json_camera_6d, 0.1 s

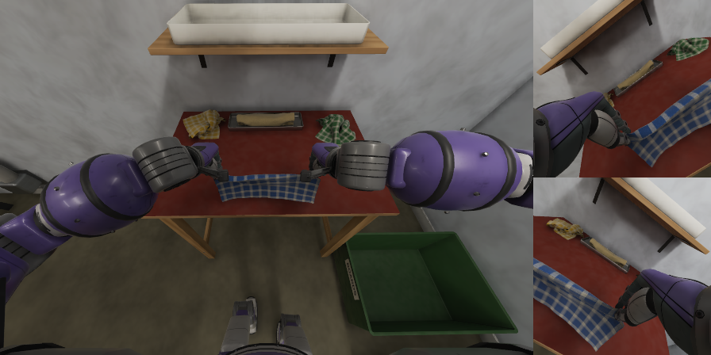R 133 -12 497, 0 50 87, 0 -87 50, 0, tips 16 42 124, 21 56 125, 4 52 125, -13 48 122. L -140 -13 497, 0 50 87, 0 87 -50, 0, tips 15 -38 126, 23 -51 126, 3 -50 126, -13 -47 122. Base. Head 0 54. Camera 569, 0 -58 -81
{"right": {"position": [0.133, -0.012, 0.497], "rotation": [-1.000, -0.001, 0.001, 0.002, -0.867, 0.498], "gripper": 0.000, "thumb": [0.016, 0.042, 0.124], "index": [0.021, 0.056, 0.125], "middle": [0.004, 0.052, 0.125], "ring": [-0.013, 0.048, 0.122]}, "left": {"position": [-0.140, -0.013, 0.497], "rotation": [1.000, 0.000, -0.001, -0.001, 0.867, -0.498], "gripper": 0.000, "thumb": [0.015, -0.038, 0.126], "index": [0.023, -0.051, 0.126], "middle": [0.003, -0.050, 0.126], "ring": [-0.013, -0.047, 0.122]}, "base": [0.000, 0.000, 0.000], "head": [-0.001, 0.949]}

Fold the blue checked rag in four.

{"right": {"position": [0.134, -0.012, 0.496], "rotation": [-1.000, -0.002, 0.002, 0.002, -0.868, 0.497], "gripper": 0.000, "thumb": [0.017, 0.064, 0.115], "index": [0.020, 0.043, 0.121], "middle": [0.005, 0.046, 0.122], "ring": [-0.013, 0.048, 0.122]}, "left": {"position": [-0.140, -0.013, 0.496], "rotation": [1.000, 0.001, -0.001, -0.001, 0.868, -0.497], "gripper": 0.000, "thumb": [0.018, -0.066, 0.114], "index": [0.020, -0.038, 0.120], "middle": [0.005, -0.041, 0.122], "ring": [-0.013, -0.048, 0.122]}, "base": [-0.046, 0.000, -0.003], "head": [-0.002, 0.947]}
